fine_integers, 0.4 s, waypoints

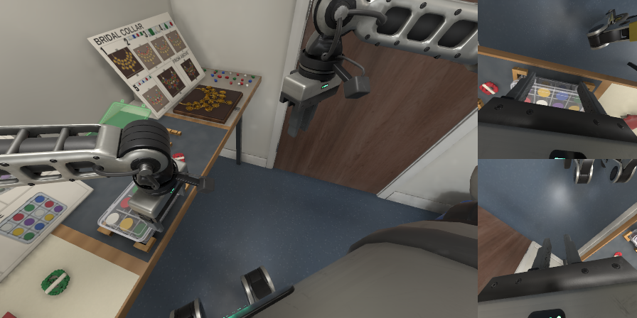R 350 -279 174, 0 0 -100, -21 98 0, 26. L 345 42 45, 10 11 -99, -74 67 0, 83. Base. Head -23 49. Camera 112 -31 427, 61 -26 -75, -39 -92 0
35040,-27935,17363,3267,-31233,-53,2585,34483,4155,4519,-12155,27472,913,8289,0,0,0,-4045,8494

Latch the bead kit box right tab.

35104,-27848,17319,3173,-31239,-71,2585,34792,4496,3692,-12159,27499,907,8290,9,-1,2,-4045,8491
